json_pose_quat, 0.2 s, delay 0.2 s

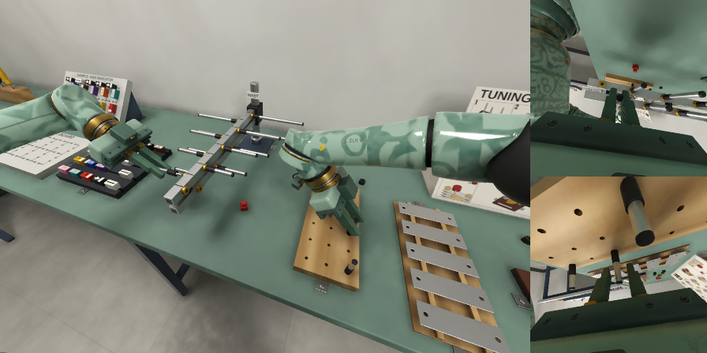R 502 -95 63, -16 -69 -70, 97 -22 0, 28. L 459 344 143, -4 -82 -57, 100 -5 0, 9. Base. Head 17 43. Camera 213 25 431, 70 22 -68, 29 -96 0
{"right": {"position": [0.502, -0.095, 0.063], "rotation": [0.240, 0.722, 0.575, -0.302], "gripper": 0.028}, "left": {"position": [0.459, 0.344, 0.143], "rotation": [0.320, 0.641, 0.612, -0.334], "gripper": 0.009}, "base": [0.000, 0.000, 0.000], "head": [0.299, 0.750]}

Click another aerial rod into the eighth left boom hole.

{"left": {"position": [0.459, 0.337, 0.142], "rotation": [0.319, 0.642, 0.612, -0.333], "gripper": 0.000}}
